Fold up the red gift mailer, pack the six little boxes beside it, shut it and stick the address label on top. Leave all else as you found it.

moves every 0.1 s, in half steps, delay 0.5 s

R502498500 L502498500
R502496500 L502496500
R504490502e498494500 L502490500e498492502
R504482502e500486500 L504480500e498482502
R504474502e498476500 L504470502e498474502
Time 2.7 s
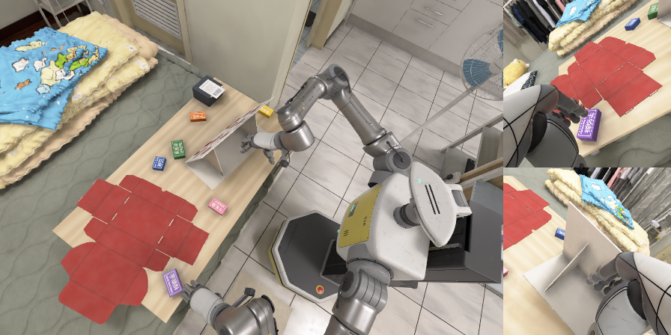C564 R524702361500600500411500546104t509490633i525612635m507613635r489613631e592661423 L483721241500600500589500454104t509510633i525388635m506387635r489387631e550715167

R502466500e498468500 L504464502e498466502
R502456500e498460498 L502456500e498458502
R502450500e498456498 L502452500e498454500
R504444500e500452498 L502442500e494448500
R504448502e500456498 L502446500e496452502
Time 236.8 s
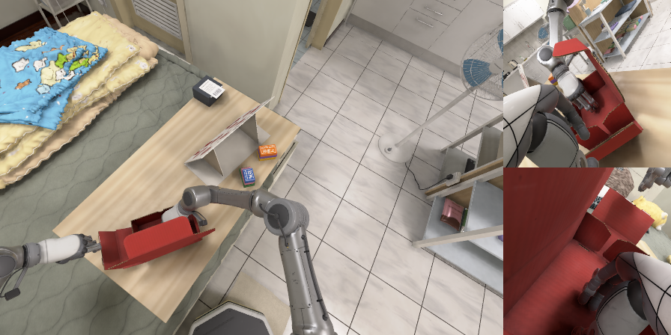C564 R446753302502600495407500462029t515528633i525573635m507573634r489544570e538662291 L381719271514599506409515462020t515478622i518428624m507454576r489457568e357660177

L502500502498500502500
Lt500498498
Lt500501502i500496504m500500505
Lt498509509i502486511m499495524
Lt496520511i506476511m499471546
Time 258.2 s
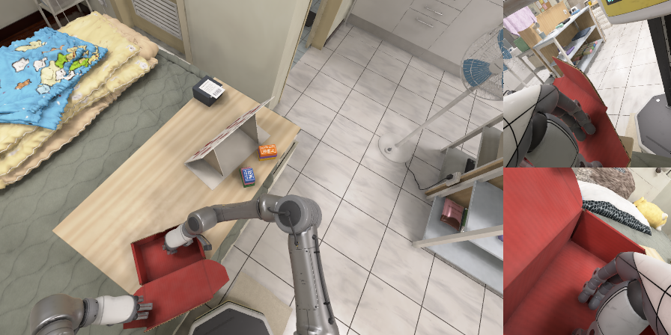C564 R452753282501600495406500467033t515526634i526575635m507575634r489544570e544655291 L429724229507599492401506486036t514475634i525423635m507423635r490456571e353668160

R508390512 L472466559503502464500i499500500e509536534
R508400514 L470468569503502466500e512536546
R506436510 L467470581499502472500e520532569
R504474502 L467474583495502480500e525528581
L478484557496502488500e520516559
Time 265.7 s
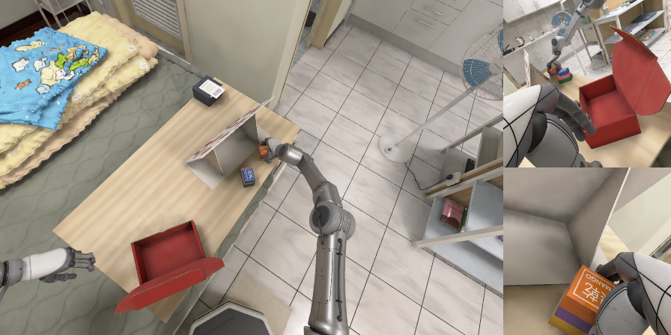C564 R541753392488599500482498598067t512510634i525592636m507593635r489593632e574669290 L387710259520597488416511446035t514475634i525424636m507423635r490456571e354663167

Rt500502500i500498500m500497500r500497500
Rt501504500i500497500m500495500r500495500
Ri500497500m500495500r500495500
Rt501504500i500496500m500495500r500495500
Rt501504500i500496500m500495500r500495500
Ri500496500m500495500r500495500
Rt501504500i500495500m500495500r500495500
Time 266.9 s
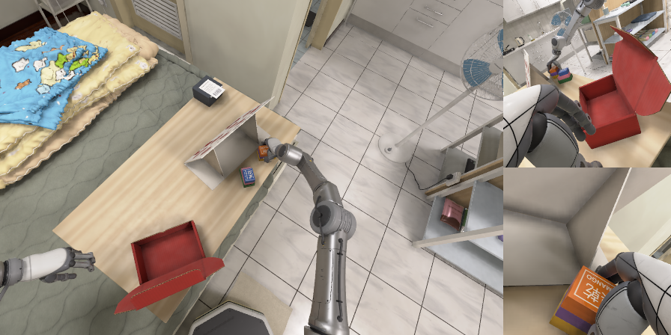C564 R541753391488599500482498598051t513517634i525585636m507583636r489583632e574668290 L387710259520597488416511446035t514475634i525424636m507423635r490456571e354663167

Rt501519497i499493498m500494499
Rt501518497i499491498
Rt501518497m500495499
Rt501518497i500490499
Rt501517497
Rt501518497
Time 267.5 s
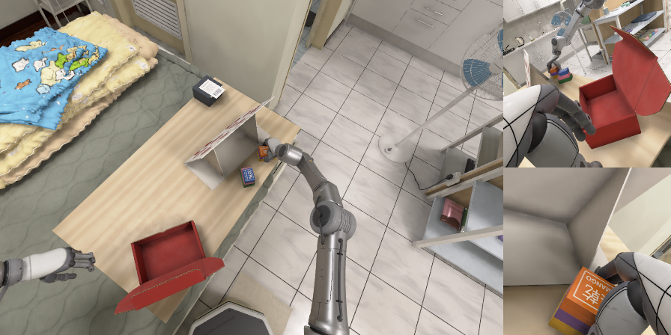C564 R541753391488599500482498598045t513519634i525581635m507581635r489581631e574668290 L387710259520597488416511446035t514475634i525424636m507423635r490456571e354663167

Rt501518497
R500492496t501518497
R500482496t501518497i499491498
R500466498t501518497
R500440496t501518497
R500410496t501518497
R496388492500498500500t501518497
R491384480500492500500t501517497
R477406457500482500500t501517497
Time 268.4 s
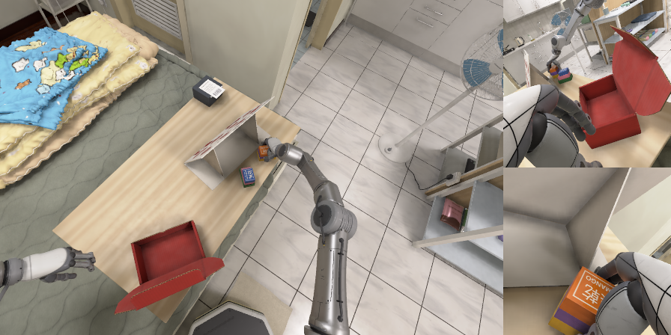C564 R541750391488599500482498598045t513519634i525580635m507581635r489581631e575665289 L387710259520597488416510446035t514475634i525424636m507423635r490456571e354663167

R460442429500470500500t501517497
R447472408498462500500t501518497
R443488400498458500500t501518497
R442494398498456500500t501517497
R442496398498456500500t501517497
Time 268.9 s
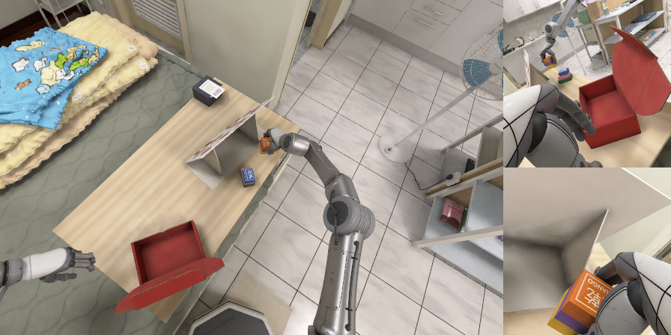C564 R539727387487599500476497597045t513519634i525580635m507581635r489581631e579646286 L387710259520597488416511446035t514475634i525424636m507423635r490456571e354663167

R440498398498456500500t501518497
R440496398498456502500t501518497
R442496398498456502500t501518497m500494499
R441496400498456502500t501517497
R442498398498456500500t501517497
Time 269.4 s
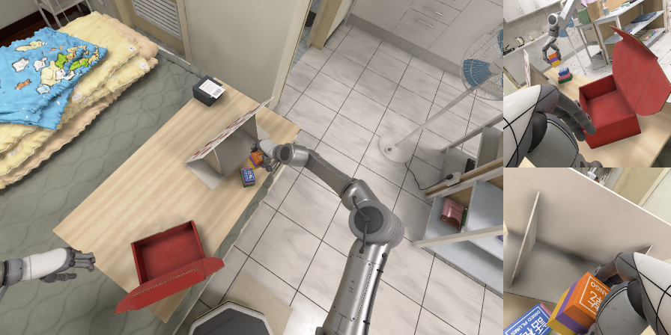C564 R525724363489599496444497583045t513519634i525580635m507581635r489581631e590637280 L387710259520597488416511446035t514475634i525424636m507423635r490456571e354663167

R442498398498456500500t501518497
R440498398498456500500t501518497
R440498398498456502500t501518497
R437498400498458502500t501518497
R435498402498460500500t501518497
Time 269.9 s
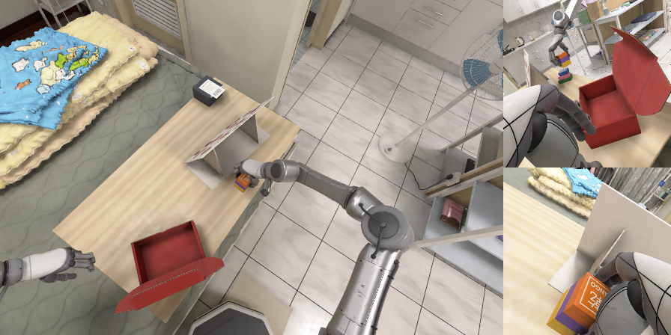C564 R510723338491599492417497556045t513519634i525580635m507581635r489581631e594637277 L387710259520597488416511446035t514475634i525424636m507423635r490456571e354663167

R429496407498460500500t501518497
R421498413498462500500t501518497m499494498
R413498423500468502500t501518497
R406498431500472502500t501518497
R404498437500474500500t501518497
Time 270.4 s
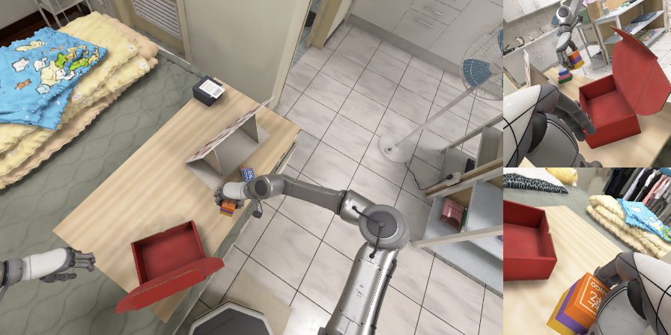C564 R494723313495599489403498523045t513519634i525580635m507581635r489581631e591637279 L387710259520597488416510446035t514475634i525424636m507423635r490456571e354663167

R402498439500474500500t501518497
R400496440500476502500t501518497
R402496441500476502500t501518497
R404498441500476502500t501518497
R404498439500476500500t501518497
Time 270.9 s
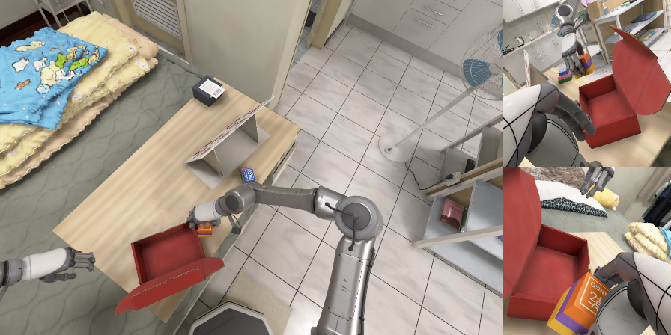C564 R472724294499599488400498494045t513519634i525580635m506581635r489581631e573637286 L387710259520597488416510446035t514475634i525424636m507423635r490456571e354663167

R408504443500478502500t501518497
R416518449500480502500t501518497
R439524462500484502500t501518497
R471514481t501518497
Rt501518497
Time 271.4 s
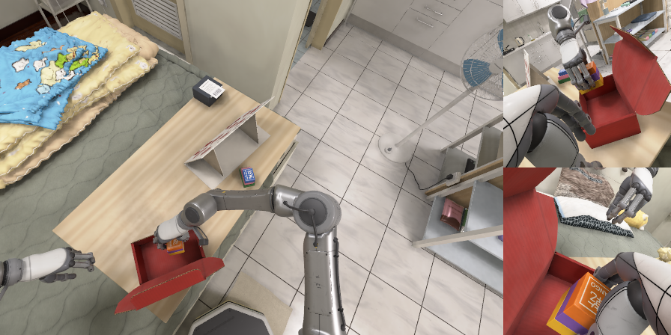C564 R446724280502599487404498472045t513519634i525580635m506581635r489581631e547640289 L387710259520597488416511446035t514475634i525424636m507423635r490456571e354663167

Rt501518497
R504496498t501518497
Rt500518497
R502502498t500518497
R502532500t500518497m500494498
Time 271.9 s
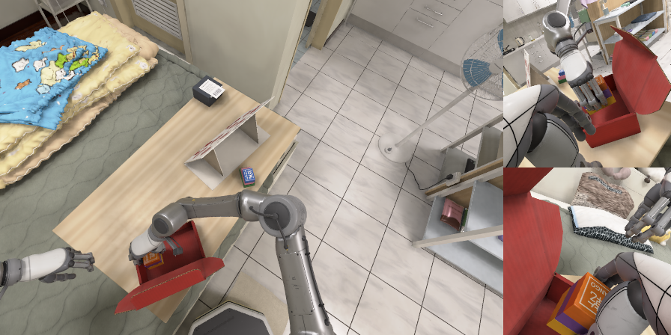C564 R433728272503599487408498462045t513519634i525580635m506581635r489581631e533645288 L386710259520597488416511446035t514475634i525424636m507423635r490456571e354663167

R504566500t500518497
R504588498t500518497
R502588498t500518497
R502572498t500518497
R502552498t500518497
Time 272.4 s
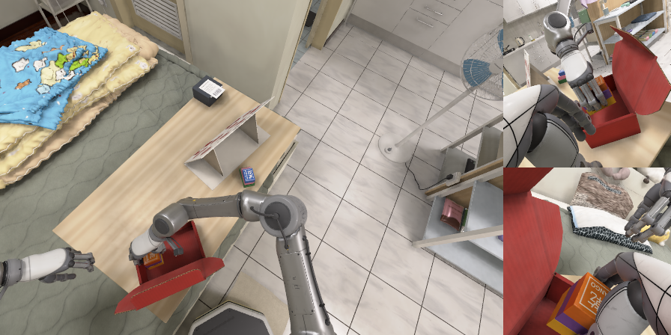C564 R433730272502599487408497462045t513519634i525580635m506581635r489581631e533647289 L387710259520597488417511446035t514475634i525424636m507423635r490456571e354663167

R502526498t500518497
Rt500518497i499491499
Rt500518497m500495499
Rt500518497
R504508500t500518497
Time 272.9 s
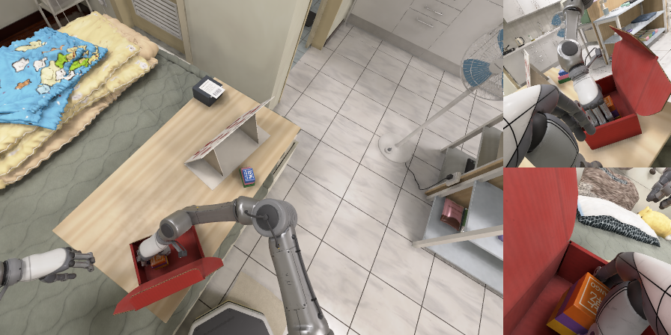C564 R433750272502599487408497462045t513519634i525580635m506580635r489581631e530661290 L387710259520597488416511446035t514475634i525424636m507423635r490456571e354663167

R506510500t500518497
R508514500t500518497
R510516500t500518497
R510518500502500498500t500518497
R510516500t500517497
Rt500517497m500493499
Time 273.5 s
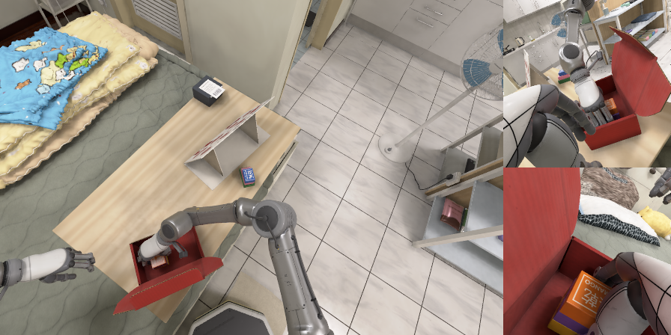C564 R433751272502599487408497462045t513519634i525580635m507581635r489581631e530662290 L387710259520597488416511446035t514475634i525424636m507423635r490456571e354663167

Rt500516497
Rt500516497
Rt500513498i499492499m500494499r500498500
Rt500505500i500497500m500498500r500499500
R508508498t500499500i501500500m499500500r500500499
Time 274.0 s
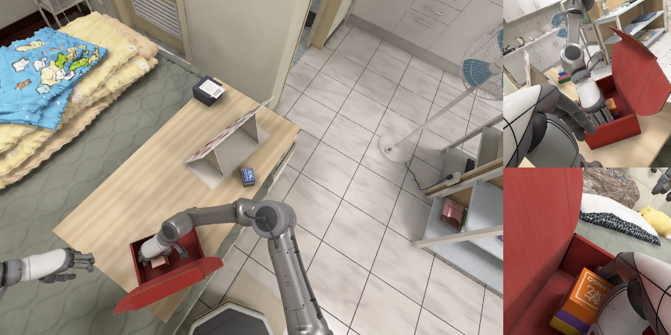C564 R433752272502599488408497462045t514520634i525581636m507582635r489582631e530662290 L387710259520597488417511446035t514475634i525424636m507423635r490456571e354663167

Ri500501500m500501500r500501500
R506496498t500499500
R506466500t500499500m500501500r500501500
R504430500t500497500i500502500m500502500r500502500
R502404500t499496500i500504500m500504500r500504500
R506404498r500503500
R531418515500502500500m500501500
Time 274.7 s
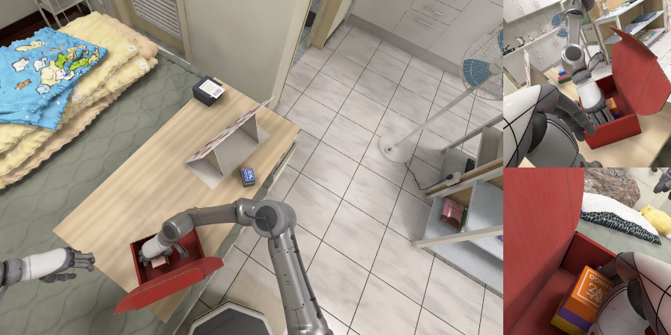C564 R434753272502599488408498462048t513519634i525584636m507584635r489584631e530662290 L387710259520597488416511446035t514475634i525424636m507423635r490456571e354663167

R565436534
R594456551502504500500
R608472560502504502500
R614480562502504502500
R616482562502504500500
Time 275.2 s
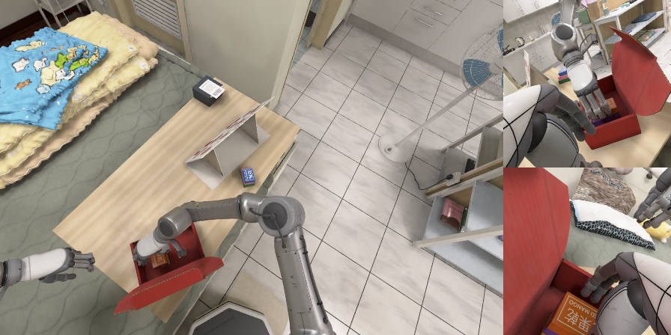C564 R437731274502599489407498463056t513515634i525587636m507587635r489588631e535647289 L386710259520597488417511446035t514475634i525424636m507423635r490456571e354663167

R616482564504506500500
R616482564504506500500
R614482568504504500500
R610484572502504498500
R599490584502504498500
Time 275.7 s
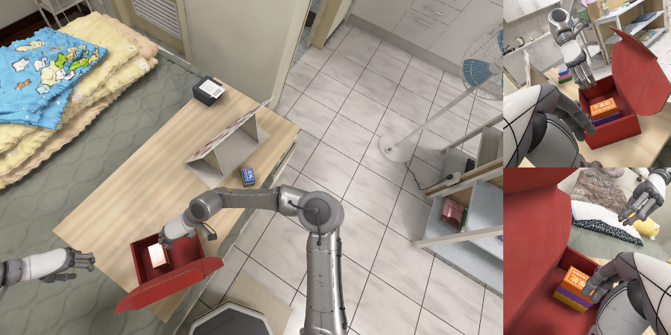C564 R462725288500600491406497466056t513515634i525587636m507587635r489588631e562642289 L387710259520597488417511446035t514475634i525424636m507423635r490456571e354663167

R589494595504504500500
R576498605
R566500610504504498500
R560502614
R558502616504502500500
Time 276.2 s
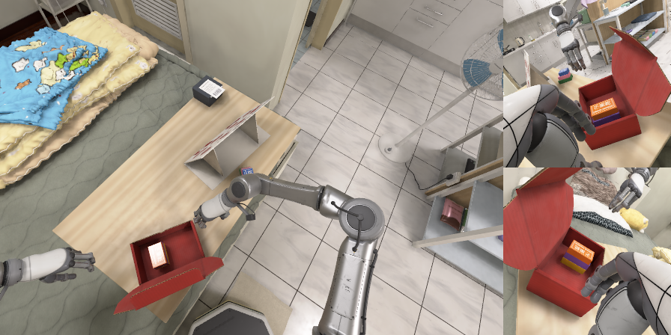C564 R491721308499600495405497470056t513515634i525587636m507587635r489588631e585642283 L387710259520597488417511446035t514475634i525424636m507423635r490456571e354663167

R558502616504502500500
R558506614504504500500
R552520602504504498500
R543536588506502498500
R526532553
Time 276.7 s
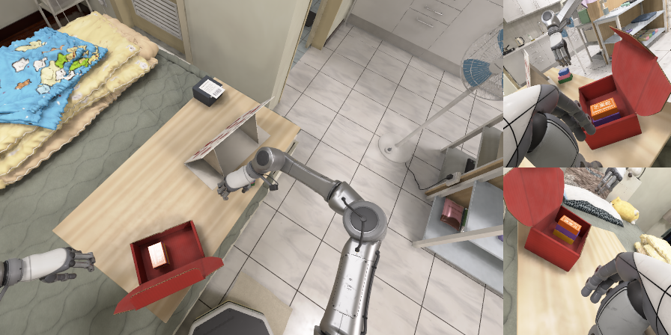C564 R506721334498600496404497472056t513515634i525587636m507587635r489588631e585649285 L387710259520597488416511446035t514475634i525424636m507423635r490456571e354663167

hold
R502500500
hold
hold
hold
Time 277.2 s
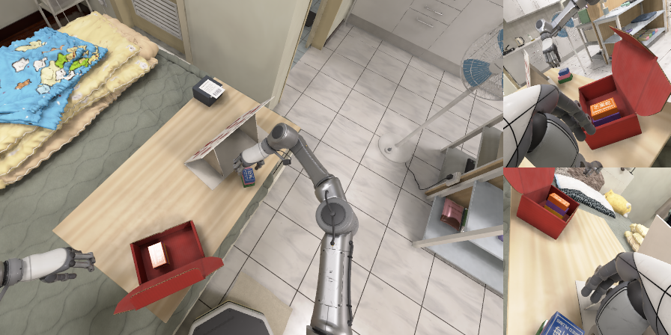C564 R518726358497600499404497474056t513515634i525587636m507587635r489588631e573663290 L387710259520597488416510446035t514475634i525424636m507423635r490456571e354663167

hold
R498504498t500497500i500503499m500503500r500503500
R498510498t499494500i500506499m500507500r500507500
R500516498500502502500t499494500i500506500
R500518498
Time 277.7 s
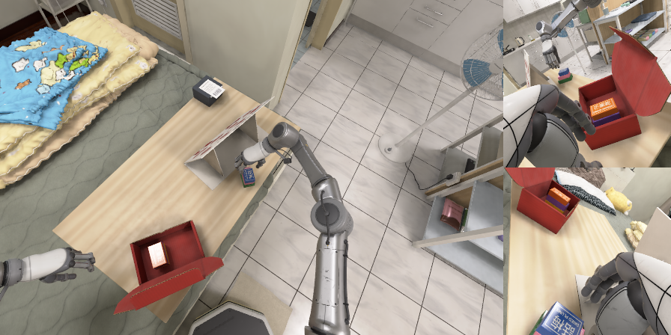C564 R519726359498600500404498474056t513515634i525587636m507587635r489588631e572663290 L387710259520597488416511446035t514475634i525424636m507423635r490456571e354663167

R502532498
R500546496
R500556496
R500556496
R500554496500500500500
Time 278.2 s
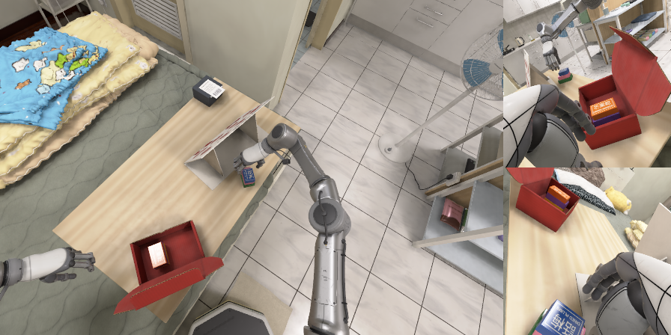C564 R518730359497600499403497475069t512509634i525594636m507594635r489594631e571665290 L387710259520597488416511446035t514475634i525424636m507423635r490456571e354663167

R500554496
R500556496
R500552496
R500532494
hold
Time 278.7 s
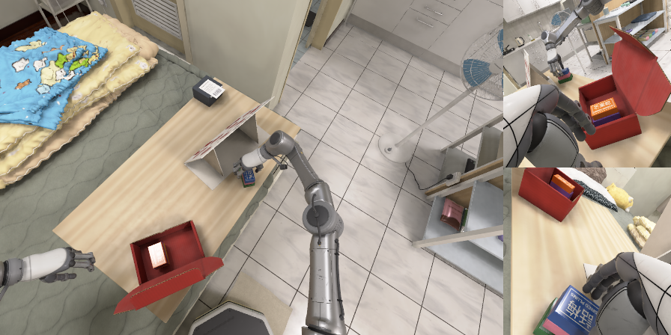C564 R518743359497600499403497475069t512508634i525594636m507594635r489594631e568675290 L387710259520597488416511446035t514475634i525424636m507423635r490456571e354663167

hold
hold
R500498496
Rt501504500i500497500m500497500r500496500
Rt501506500i500496500m500495500r500495500
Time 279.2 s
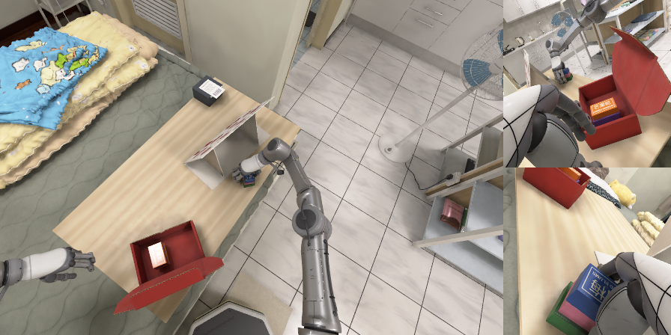C564 R518754359497600499403497475069t512508634i525594636m507594635r489594631e565683290 L387710259520597488416511446035t514475634i525424636m507423635r490456571e354663167

Ri500496500r500495500
Rt501505500i500495500m500495500r500495500
Rt501504500i500495500m500495500r500495500
Rt501504500i500495500m500495500r500495500
Rt501504500i500495500m500495500r500495500
Rt501504500i500495500m500495500r500495500
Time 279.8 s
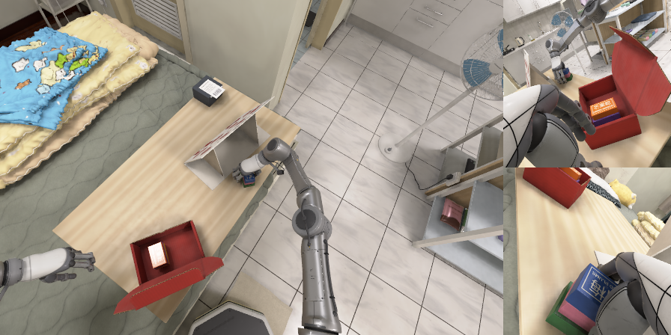C564 R518754360497600499403497475062t512512634i525591636m507590635r489590631e564684290 L387710259520597488416511446035t514475634i525424636m507423635r490456571e354663167

Rt500499500i500495500m500495500r500495500
Ri500498500m500501500r500501500
Rt500507499i500497499m500500499r500499500
Rt501516498i500495499m500499499
Rt502520497i499492498m500495499r500498500
